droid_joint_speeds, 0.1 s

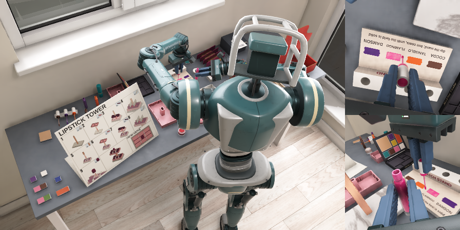R joints 65 17 -98 65 -9 30 -109, 516 106 138, 9 95 -29, 100 -9 0, 16. L joints 82 27 -105 63 -88 71 67, 570 201 103, 0 0 -100, -51 86 0, 16. Torso joints 480. Base. Camera -686 321 1366, 60 -5 -80, -4 -100 2

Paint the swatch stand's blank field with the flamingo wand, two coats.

[0.00, 0.00, 0.00, 0.00, 0.00, -0.01, 0.00, 1.00, -0.05, 0.00, 0.03, -0.10, 0.07, 0.01, -0.20, 1.00, 0.000, 0.000, 0.000, 0.00]
